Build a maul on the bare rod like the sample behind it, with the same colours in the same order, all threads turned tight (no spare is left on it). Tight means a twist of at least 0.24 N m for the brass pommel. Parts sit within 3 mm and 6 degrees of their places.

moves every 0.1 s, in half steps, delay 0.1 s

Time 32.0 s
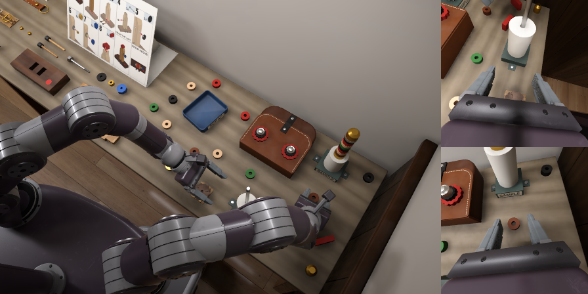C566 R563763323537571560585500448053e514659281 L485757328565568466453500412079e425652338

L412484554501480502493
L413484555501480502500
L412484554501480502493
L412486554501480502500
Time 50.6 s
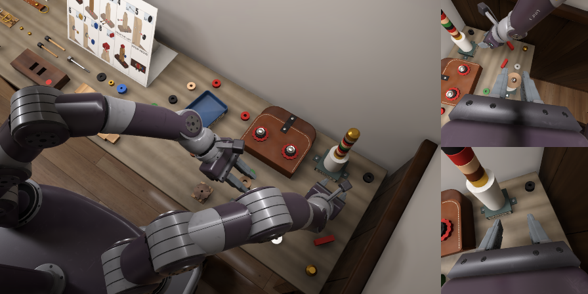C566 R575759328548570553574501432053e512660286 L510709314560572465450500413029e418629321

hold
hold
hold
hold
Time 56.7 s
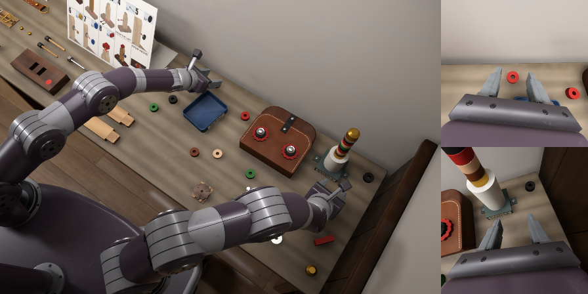C566 R575759328548570553574501432053e512660286 L485763433554568549567500426053e416679365

L508520507
L509524509
L509522509
L506526508501500497500
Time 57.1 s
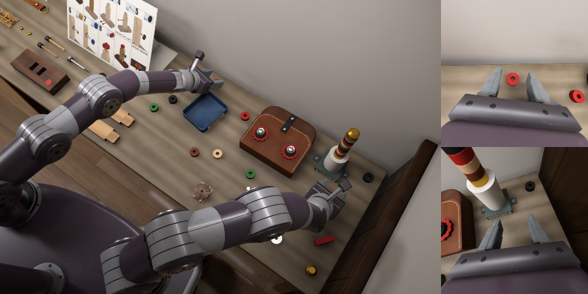C566 R575759328548570553574501432053e512660286 L486767434554568550568500426053e417685366

Re508500503 L503528507e496558495
L502518504
hold
Re503502503 Le497516497
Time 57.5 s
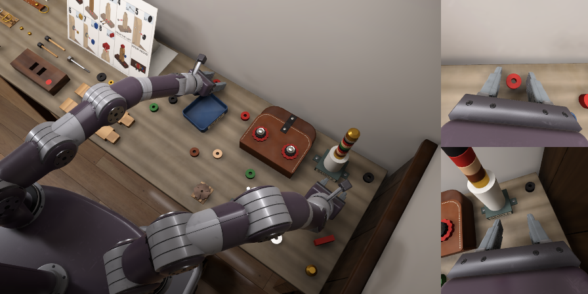C566 R575759328548570553574500432053e512659286 L488773436555567550568500426053e417693366

L496496500498500501460e496510495
L496496500498500501460e496510495
L496498495498500501465e496510495
L496498495e496510495
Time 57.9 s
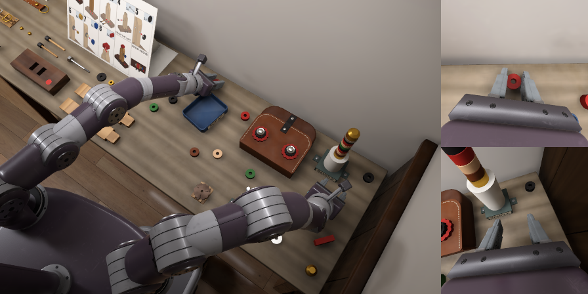C566 R575759328548570553574500432053e512659286 L488773436555567550568500426031e417694366

Le496512495
Le497510497
Le497510497
Le497508497
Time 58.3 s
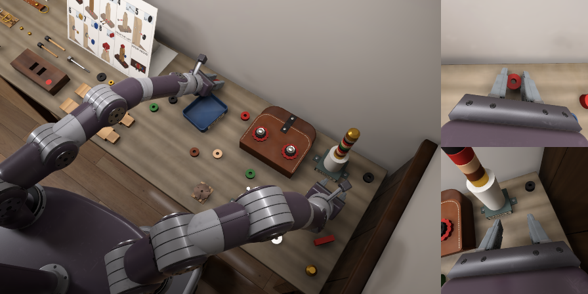C566 R575759328548570553574501432053e513659286 L488773436555567550568500426030e417694366

Le497508497
hold
hold
L497472497
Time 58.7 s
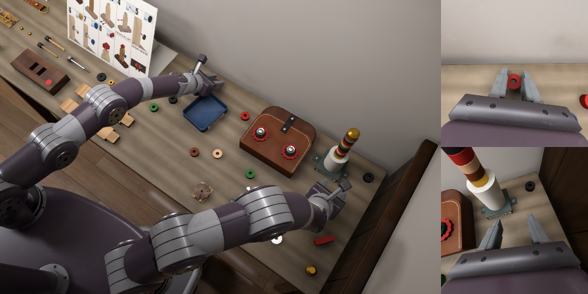C566 R575759328548570553574501432053e513659286 L488773436555567550568500426030e417694366

L497446493500502500500
L501430473501508502500
L504424452500514500500
L510430425500522500500
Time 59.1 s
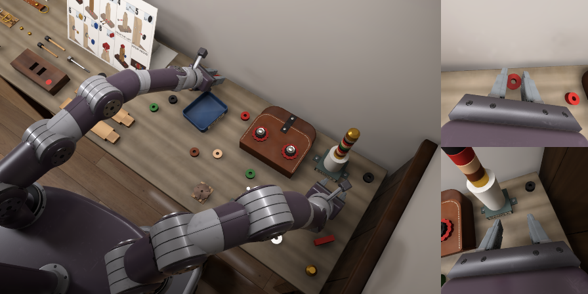C566 R575759328548570553574501432053e513659286 L489762433556568548565500424030e418684365

L512440402500530500500
L514442392500534500500
L515448390498534501500
L518450391498536501500
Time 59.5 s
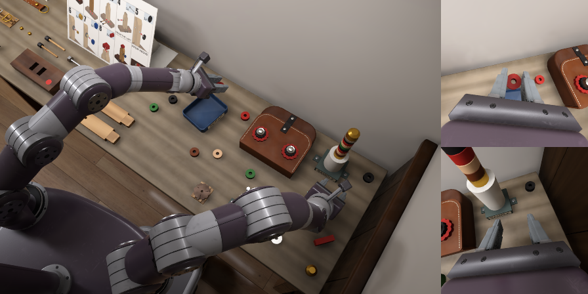C566 R575759328548570553574501433053e512660286 L493749414565568535547501412030e417666359

L518448391498536501500
L518448391497536499500
L518448391499536498500
L517448393500536500500
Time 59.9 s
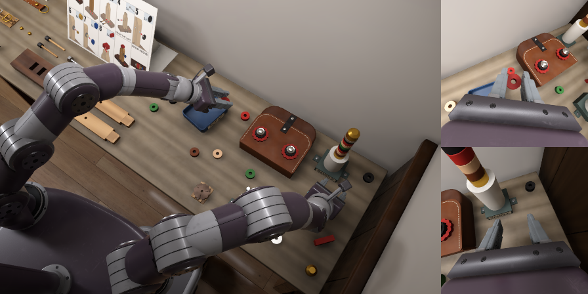C566 R575759328548570553574501433053e512660286 L498738391572568517523500403030e416652351

L517446393498536501500
L517446393498536501500
L517448393500536500500
L516446391500536500500
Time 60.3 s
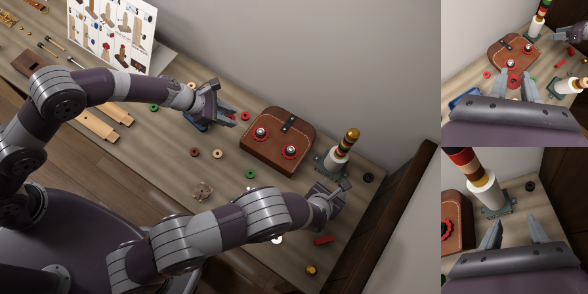C566 R575759328548570553574501432053e512660286 L502726369573568499498501400030e415643342

L514446392498536501500
L515446394498536501500
L515446394500536500500
L517448393499536498500
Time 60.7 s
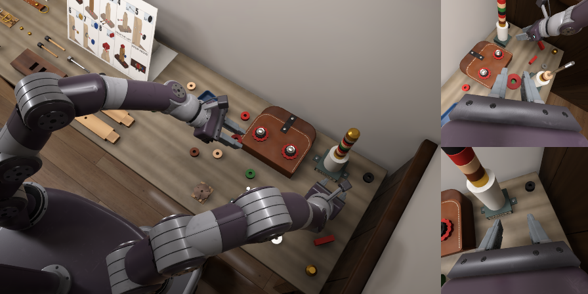C566 R575759328548570553574501432053e512660286 L506715346570568480472500404030e413637334

L516456391497534499500
L515472394498526501500
L515490398500516500500
L513504417499508498500
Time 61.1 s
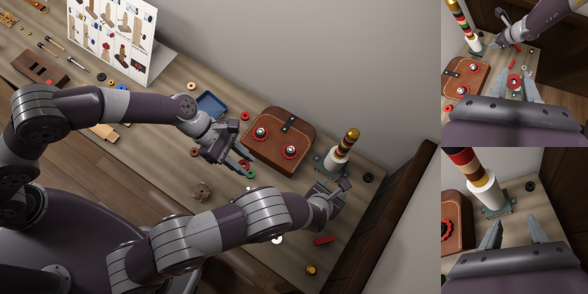C566 R575759328548570553574501432053e512660286 L510708323564568465453500412030e414634326

L508510441
L501508469
L498504490
hold
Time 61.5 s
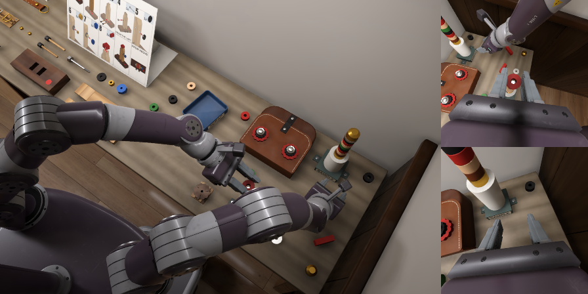C566 R575759328548570553574501432053e512660286 L511710313564568464451500413030e416634320

L497498499
hold
hold
L499498498
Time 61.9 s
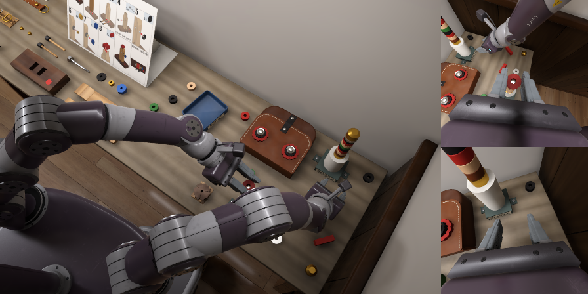C566 R575759328548570553574501432053e512660286 L512710313564568464451500413030e416635320

L499500498
L499502498
L497502499
L497504497
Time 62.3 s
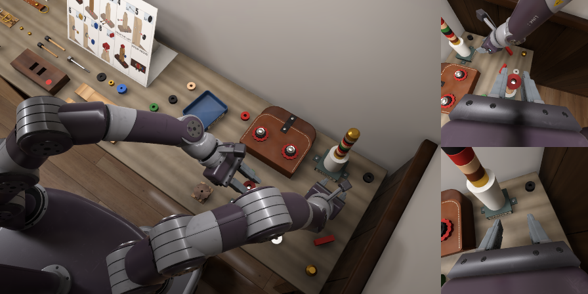C566 R575759328548570553574501432053e512660286 L512711312564568464451500413030e417635320

L495506498
L496510500
hold
hold
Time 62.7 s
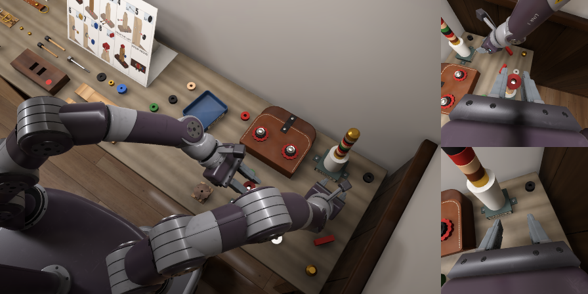C566 R575759328548570553574501432053e512660286 L512711312565567464451500413030e417635320

L497510499
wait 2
L496502500
L496494500
L497490499
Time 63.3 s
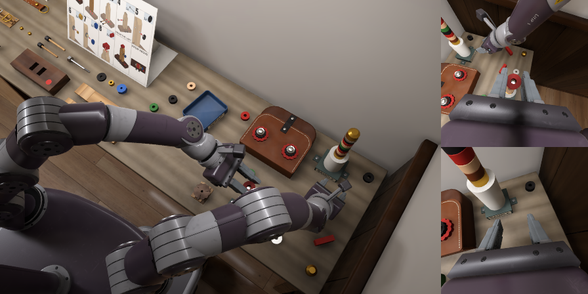C566 R575759328548570553574501432053e512660286 L512711312564567464451500413030e417635320

L497490497
hold
L495500498
L497502499
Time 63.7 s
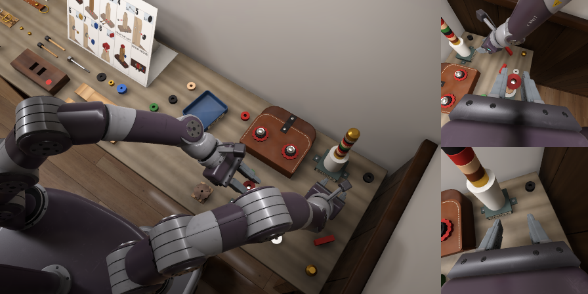C566 R575759328548570553574501432053e512660286 L512710312564568464451500413030e417635320

L498504501
L497506499
L496510500
hold
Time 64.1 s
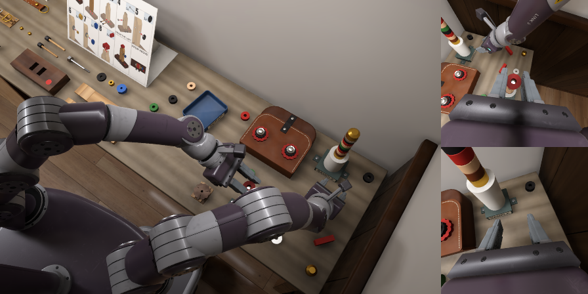C566 R575759328548570553574501432053e512660286 L512711312564568464451500413030e417635320

hold
L497498499
hold
L497500499
L497514499
L497532499
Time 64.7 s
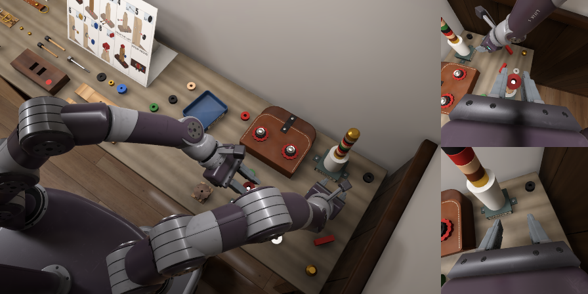C566 R575759328548570553574501432053e512660286 L512713312564568464451500413030e418636320

L497552499
L497566499
L497570499
L495566498
